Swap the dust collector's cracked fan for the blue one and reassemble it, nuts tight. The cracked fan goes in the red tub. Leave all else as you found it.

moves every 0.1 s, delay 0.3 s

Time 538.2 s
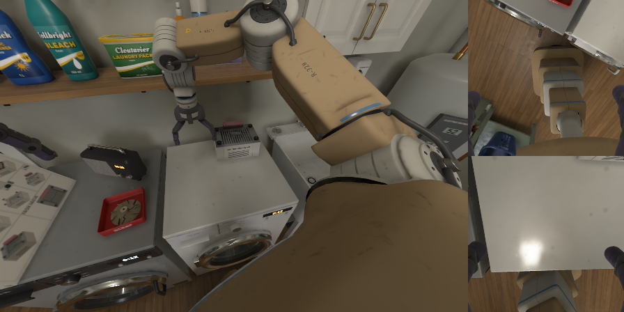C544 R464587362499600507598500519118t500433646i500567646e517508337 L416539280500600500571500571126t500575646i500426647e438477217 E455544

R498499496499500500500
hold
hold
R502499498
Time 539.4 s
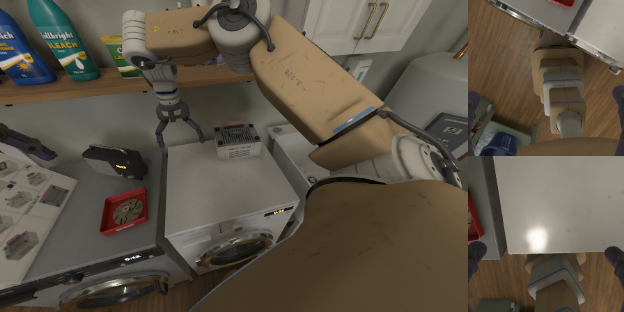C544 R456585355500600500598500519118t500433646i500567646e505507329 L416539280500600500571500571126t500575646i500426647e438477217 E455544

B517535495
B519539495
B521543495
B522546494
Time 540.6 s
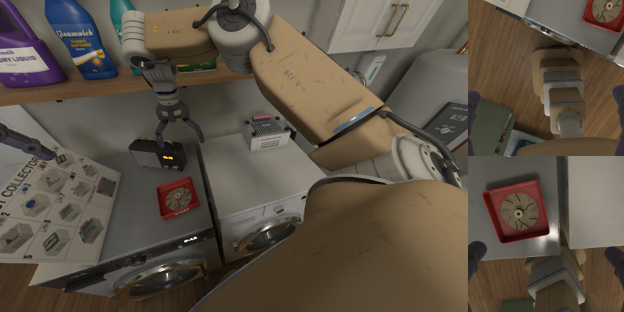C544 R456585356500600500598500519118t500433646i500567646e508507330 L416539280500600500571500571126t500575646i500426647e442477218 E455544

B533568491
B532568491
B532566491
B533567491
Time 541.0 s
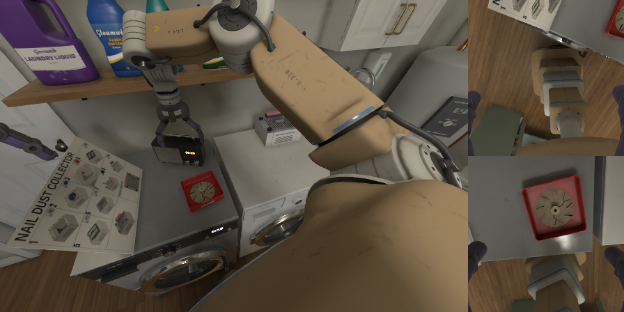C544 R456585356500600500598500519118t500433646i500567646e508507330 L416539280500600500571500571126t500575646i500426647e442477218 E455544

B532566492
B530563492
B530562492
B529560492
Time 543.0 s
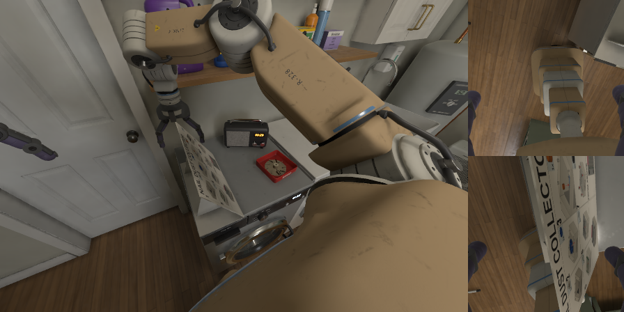C544 R457584356500600500598500519118t500433646i500567646e506507329 L416539280500600500571500571126t500575646i500426647e439477217 E455544

hold
hold
hold
hold
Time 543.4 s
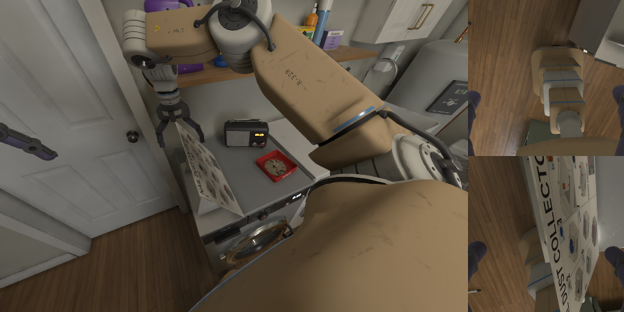C544 R456584356500600500598500519118t500433646i500567646e505507329 L416539280500600500571500571126t500575646i500426647e438477217 E455544

hold
R502499499501493498500t500505500i500495500
R502500500502487496500t500513500i500488500
R501500500502485496500i500488500
R501500500501487496500t500509500i500488500
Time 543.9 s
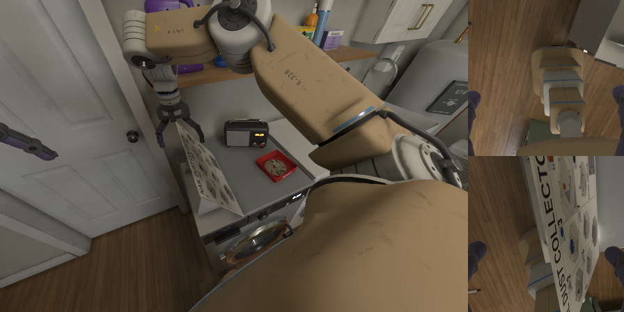C544 R456585356500600500598500519118t500433646i500567646e505507329 L416539280500600500571500571126t500575646i500426647e438477217 E455544

R501500499500492498500t500504500i500488500
Rt500503500i500488500
R502499499501500500500t500505500i500488500
Rt500507500i500488500
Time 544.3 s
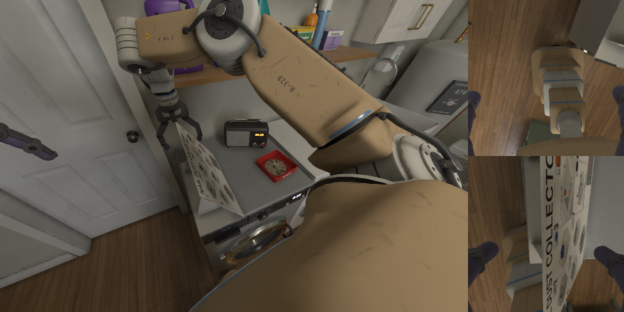C544 R457585357506600503592494538093t500445646i500555647e501508325 L416539280500600500571500571126t500575646i500426647e438477217 E455544

R502499498t500509500i500488500
Rt500509500i500489500
Rt500508500i500495500
Rt500509500i500495500
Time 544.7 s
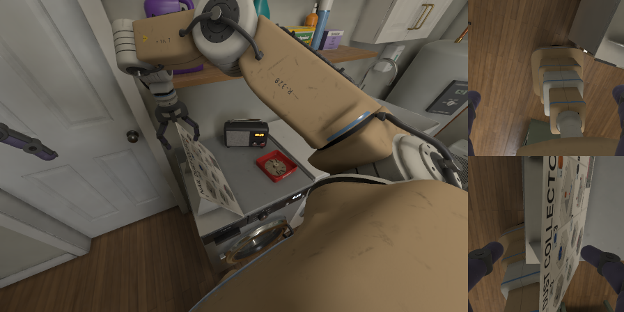C544 R457585357506600503591493540074t500451646i500541647e500508324 L416539280500600500571500571126t500575646i500426647e438477217 E455544

R502505498t500512500i500495500
R504514500t500512500
R504519501t500501500i500498500
R503518500500500500500t500509497i500482495
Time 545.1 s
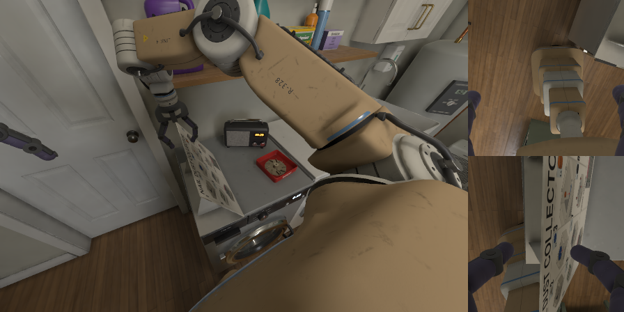C544 R457585357506600503591493540054t500461646i500532647e501508324 L416539280500600500571500571126t500575646i500426647e438477217 E455544

R503516499t500503499i500496499
R502514498t500517496i500479493
R501510498t500499501i500507502
Rt500497502
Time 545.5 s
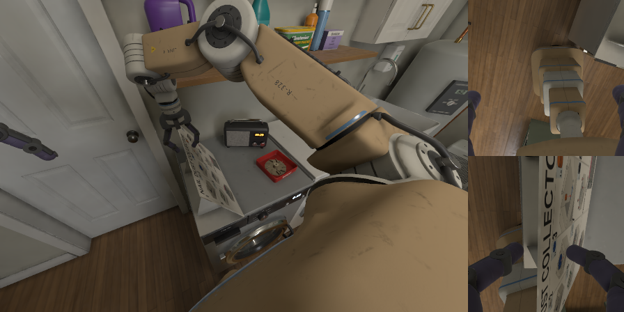C544 R458593358507600503591493540039t500470646i500526646e501511327 L416539280500600500571500571126t500575646i500426647e438477217 E455544

hold
R502498498
hold
Rt500502500i500500501
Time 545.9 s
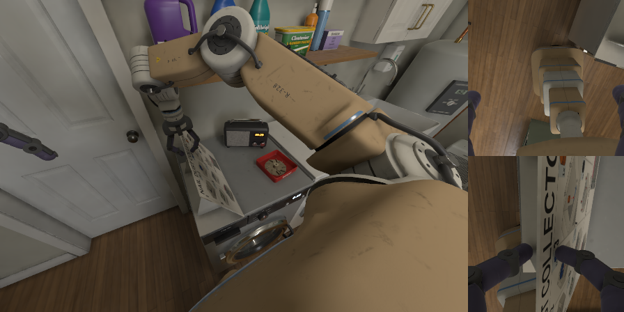C544 R458598358507600503591493540027t500477645i500520645e502514329 L416539280500600500571500571126t500575646i500426647e438477217 E455544

Rt500506500i500496501
hold
Rt500505500i500494500
Rt500505500i500494500
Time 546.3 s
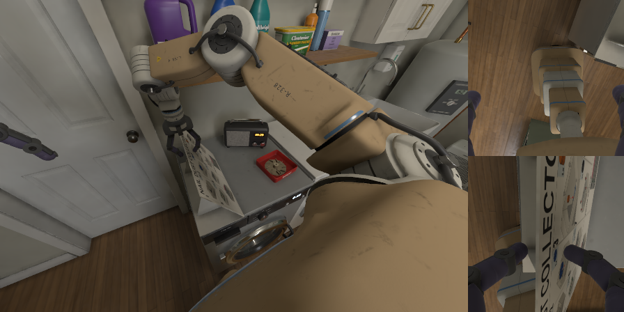C544 R458597358506600503591493540035t500474646i500526646e502513329 L416539280500600500571500571126t500575646i500426647e438477217 E455544

Rt500505500i500494500
Rt500505500i500494500
Rt500505500i500494500
Rt500505500i500494500
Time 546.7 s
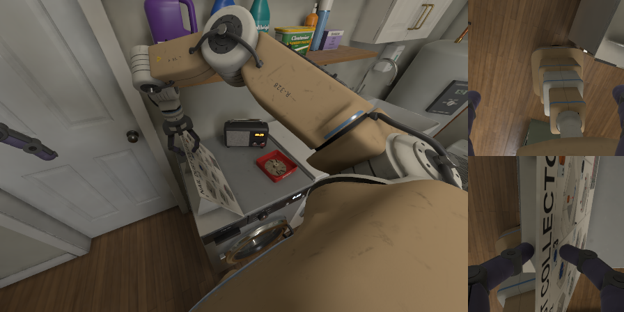C544 R458597358506600503591493540023t500481646i500520647e502513329 L416539280500600500571500571126t500575646i500426647e438477217 E455544

Rt500505500i500494500
Rt500505500i500494500
Rt500505500i500493499
Rt500505500i500499499
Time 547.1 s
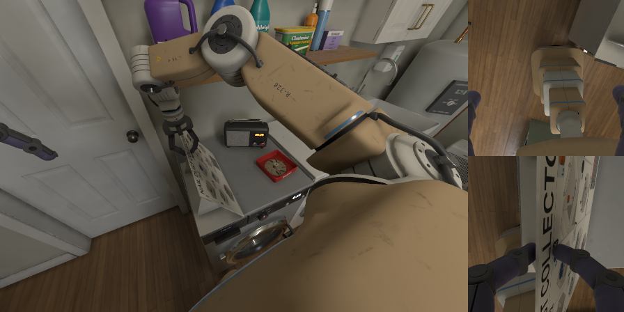C544 R458597358506600503591493540010t500487646i500513647e502513329 L416539280500600500571500571126t500575646i500426647e438477217 E455544

Rt500503498i500493497
Rt500507496i500487494
Rt500509495i500482492
Ri500484492
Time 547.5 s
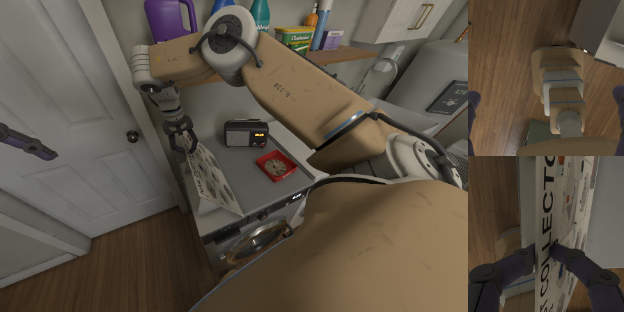C544 R458597358506600503591493540002t500492647i500511648e502513329 L416539280500600500571500571126t500575646i500426647e438477217 E455544

Ri500485493
R505496500t500510495
R513491503500500499500
R520488506501500499500
R525487508501500499500
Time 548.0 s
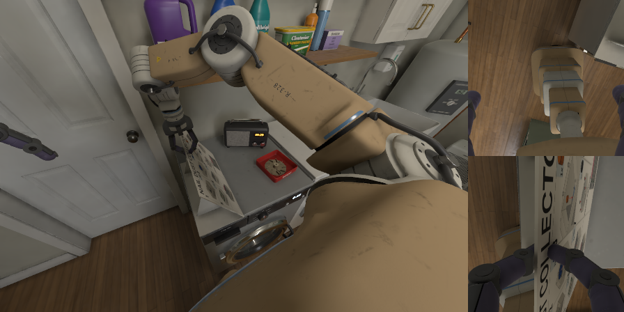C544 R458597358507600503591493540000t500492646i500508647e502514329 L416539280500600500571500571126t500575646i500426647e438477217 E455544

R527486509
R527487509500500498500
R527489509
R527490510501500498500
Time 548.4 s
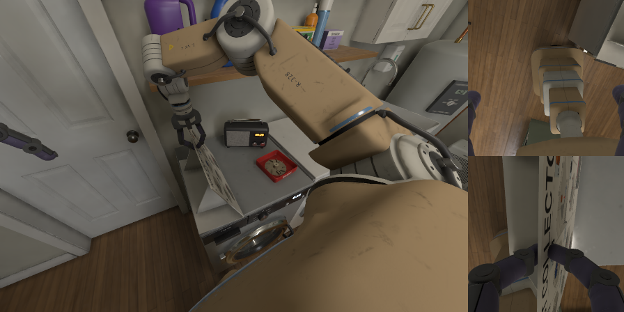C544 R467593362508600504591491540000t500493645i500508647e508509332 L416539280500600500571500571126t500575646i500426647e438477217 E455544

R524492509
R520494506
R514495503500500499500
hold
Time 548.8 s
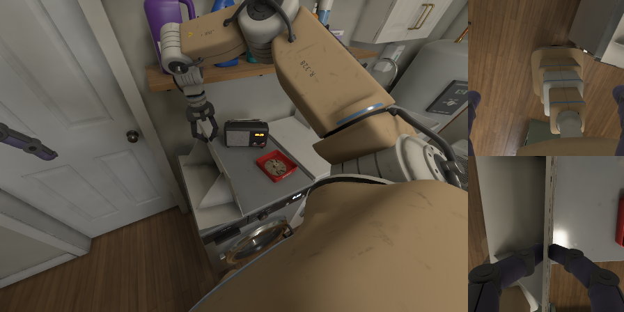C544 R478589367510599505591489540000t500493645i500508646e517505335 L416539280500600500571500571126t500575646i500426647e438477217 E455544

hold
hold
hold
hold
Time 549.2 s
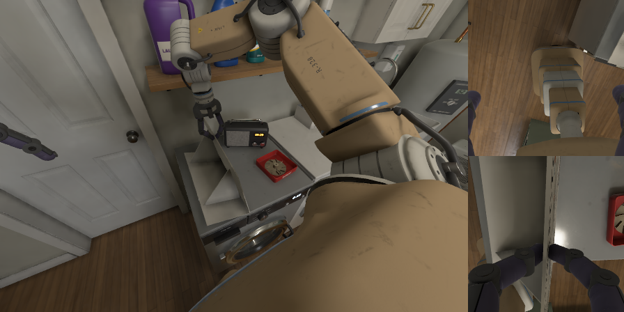C544 R482588368511599505591488540000t500493645i500508646e521504337 L416539280500600500571500571126t500575646i500426647e438477217 E455544

R501488498t500511495i500482491
R501479498t500518490i500471483
R500474497t500523486i500465476
R500476496501502500500t500523486i500465476
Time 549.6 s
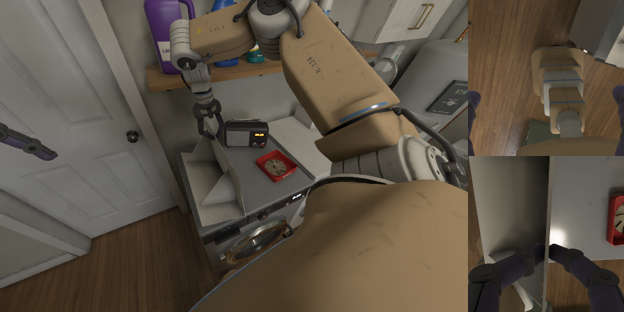C544 R483588368511599505591488540000t500493645i500508646e521504337 L416539280500600500571500571126t500575646i500426647e438477217 E455544

R503482492501510500500
R506489487500518501500
R507492485500522502500e508496501
R507493484500524501500e508495500
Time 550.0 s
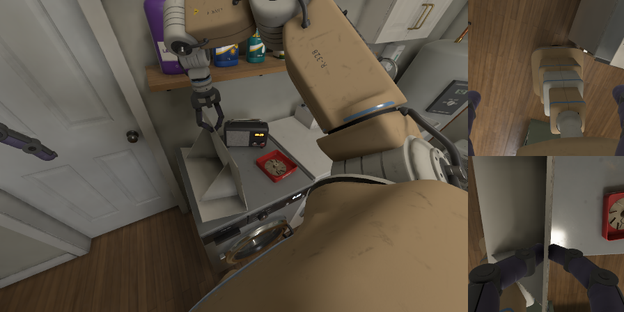C544 R483579368511599505592488537000t500494645i500507646e521499334 L416539280500600500571500571126t500575646i500426647e438477217 E455544

R507493483499524501500e507493498
R507493483499523501500e509494499
R507492483500523501500e509496500
R507492484499524501500e509495499
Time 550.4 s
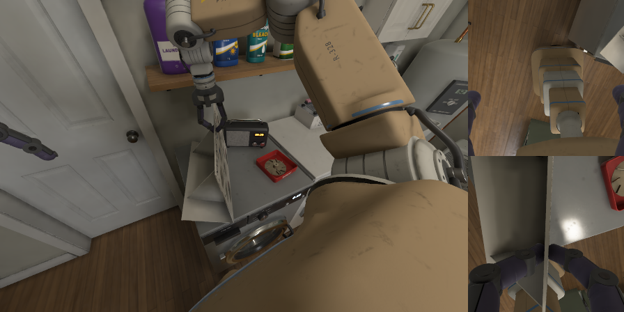C544 R485576362510599502599490505000t500494645i500507646e525497334 L416539280500600500571500571126t500575646i500426647e438477217 E455544

R506493484499523500500e508496499
R507493484499524500500e508495499
R507492484499524500500e509495498
R507492484499523500500e508497500
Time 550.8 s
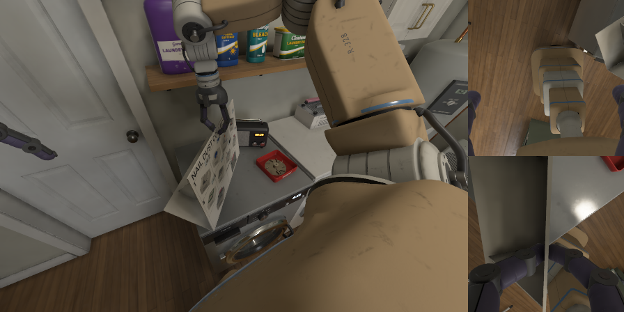C544 R488574356509600498595491471000t500494645i500507646e531494334 L416539280500600500571500571126t500575646i500426647e438477217 E455544

R506492483499524499500e508498500
R506493484499523499500e508495498
R506493484499523499500e509496498
R506492484499523499500
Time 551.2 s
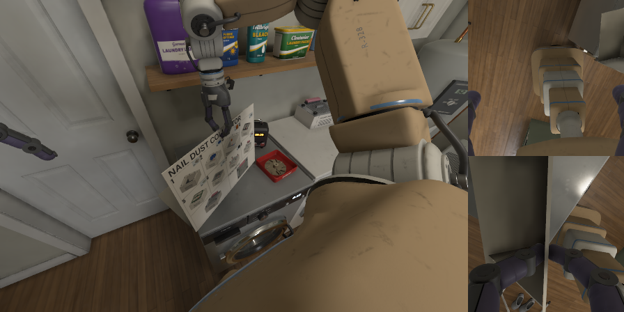C544 R491571350507600494579491440000t500494645i500507646e536492334 L416539280500600500571500571126t500575646i500426647e438477217 E455544

R506493486499520499500
R505495489499515499500e505499500
R502496493499509499500e501498498
Re498499498
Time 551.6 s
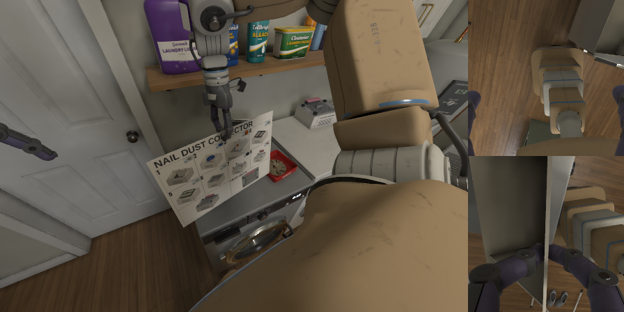C544 R493569343506599491554489417000t500494645i500507646e541490334 L416539280500600500571500571126t500575646i500426647e438477217 E455544

hold
R500498498
hold
hold
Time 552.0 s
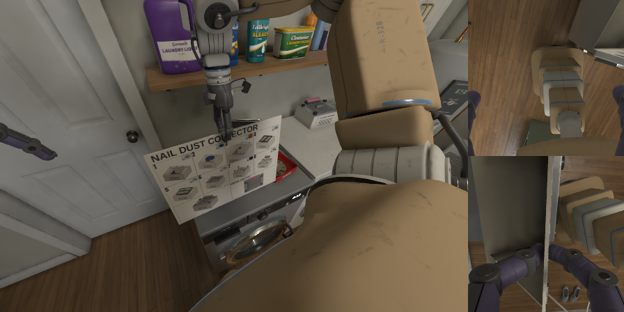C544 R494568342506599489544488411000t500494645i500507646e543490333 L416539280500600500571500571126t500575646i500426647e438477217 E455544

hold
hold
hold
B500499500
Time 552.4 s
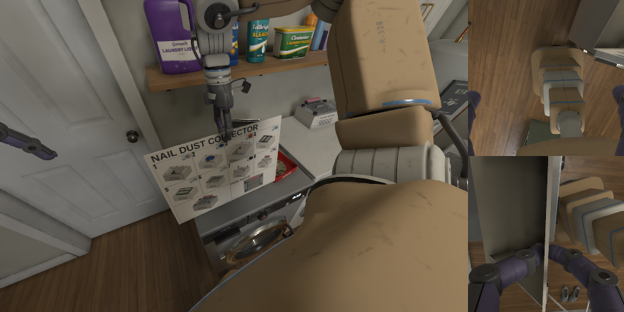C544 R494568342506599489544488411000t500494645i500507646e543490333 L416539280500600500571500571126t500575646i500426647e438477217 E455544

B499497500
B497493500
B495488500
R502498498 B494484500
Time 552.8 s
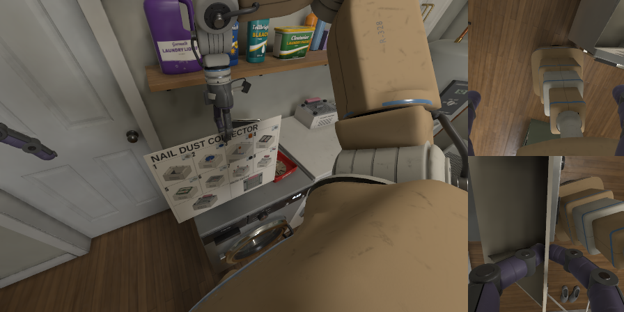C544 R494568342506599489544488411000t500494645i500507646e543490333 L416539280500600500571500571126t500575646i500426647e438477217 E455544

B493481500
B491477500
B490472500
B489469499
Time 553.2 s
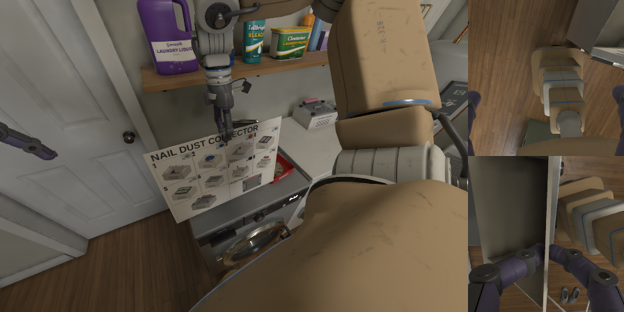C544 R494568341506599489544488411000t500494645i500507646e542490333 L416539280500600500571500571126t500575646i500426647e437477217 E455544

B487466499
B486463500
B484459500
B483457499
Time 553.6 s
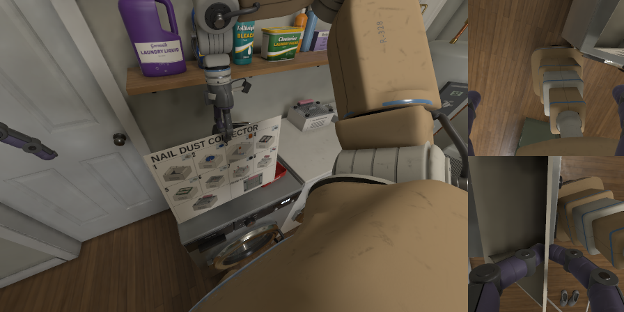C544 R494568341506599489544488411000t500494645i500507646e542490333 L416539280500600500571500571126t500575646i500426647e436477216 E455544

B483454499
B482452500
B480449500
B480447499
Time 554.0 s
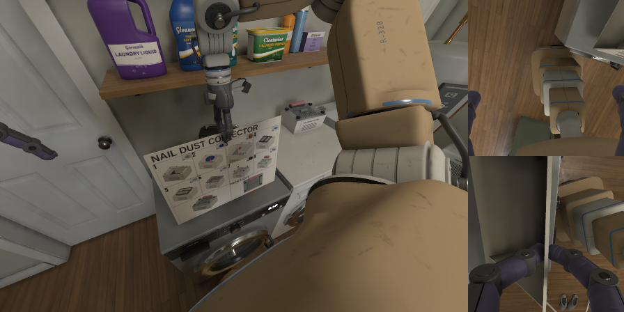C544 R494568341506599489544488411000t500494645i500507646e541490333 L416539280500600500571500571126t500575646i500426647e436477216 E455544

B480445499
B479445500
B478444500
B479443499
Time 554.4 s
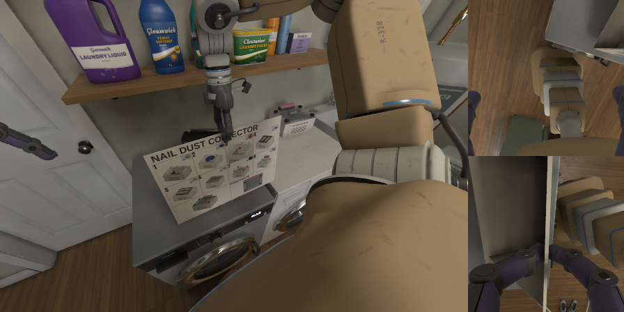C544 R494568341506599489544488411000t500494645i500507646e540490332 L416539280500600500571500571126t500575646i500426647e435477216 E455544

B479442499
B478442500
B478443500
B479444499
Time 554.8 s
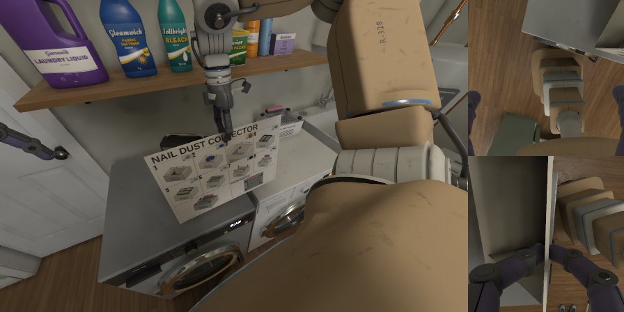C544 R494568341506599489544488411000t500494645i500507646e540490332 L416539280500600500571500571126t500575646i500426647e435477216 E455544

B478443499
B479445499
R500498498 B480446500
B480448500
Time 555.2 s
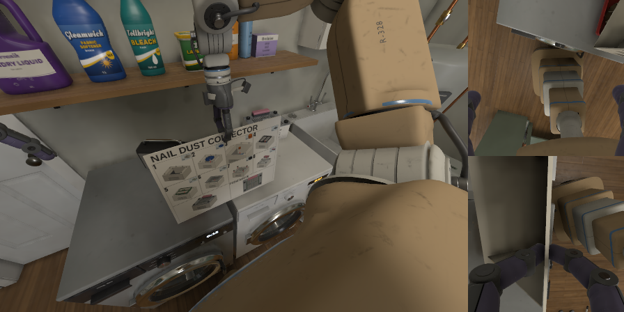C544 R494568341506599489545488411000t500494645i500507646e540490332 L416539280500600500571500571126t500575646i500426647e435477216 E455544

B481450499
B481451499
B483454500
B484456500
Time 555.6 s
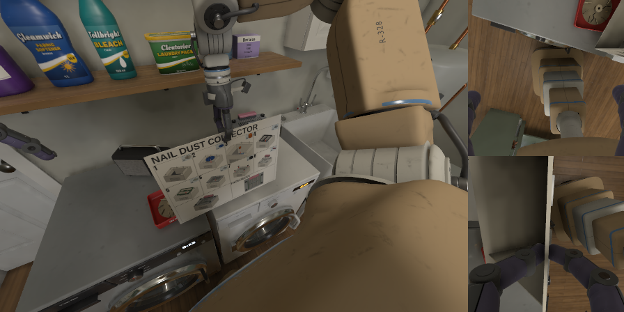C544 R494568341506599489544488411000t500494645i500507646e540490332 L416539280500600500571500571126t500575646i500426647e435477216 E455544

B485460500
B485462500
B487465499
B488468499
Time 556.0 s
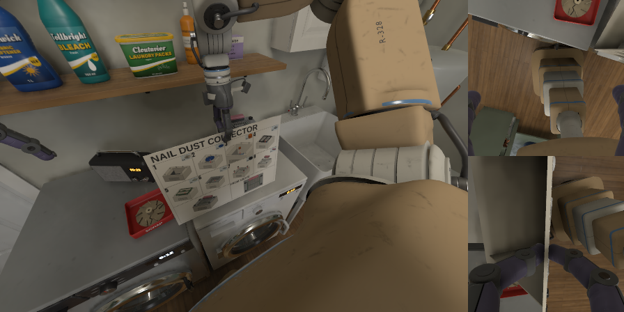C544 R494568341506599489544488411000t500494645i500507646e540490332 L416539280500600500571500571126t500575646i500426647e435477216 E455544

B489472500
B491476500
B493480500
B494483500
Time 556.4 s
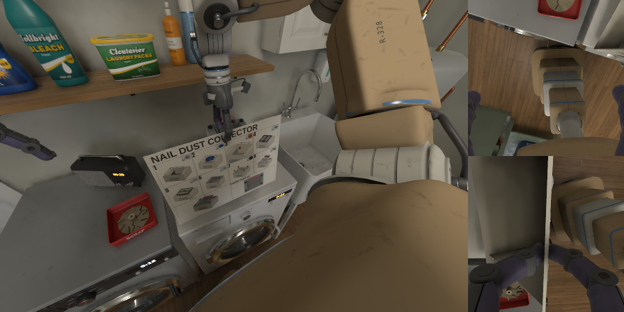C544 R494568341506599489544488411000t500494645i500507646e541490333 L416539280500600500571500571126t500575646i500426647e436477216 E455544

B495488500
B496492500
B498496500
hold
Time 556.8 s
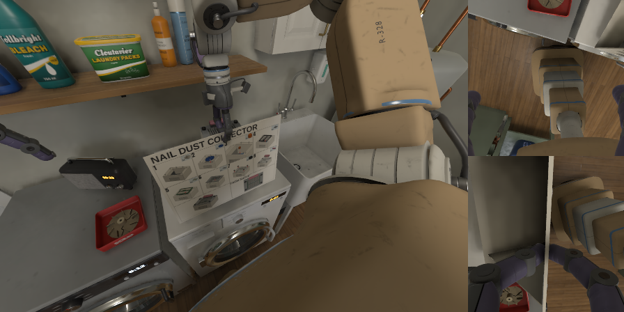C544 R494568341506599489544488411000t500494645i500507646e541490333 L416539280500600500571500571126t500575646i500426647e436477216 E455544

hold
hold
hold
hold
